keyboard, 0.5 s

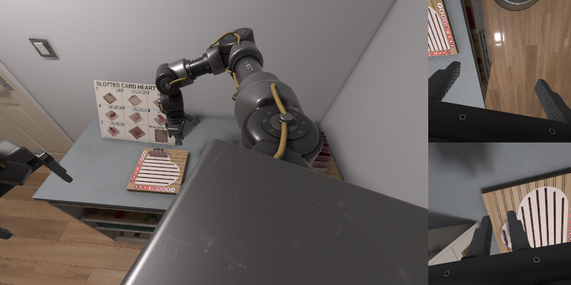R -147 584 521, 0 100 0, -9 0 -100, 24. L -344 337 140, 0 100 0, -41 0 -91, 110. Base. Head -66 49. Camera 731, 0 76 66, 100 0 0

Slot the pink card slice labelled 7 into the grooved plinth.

R> d146 s5
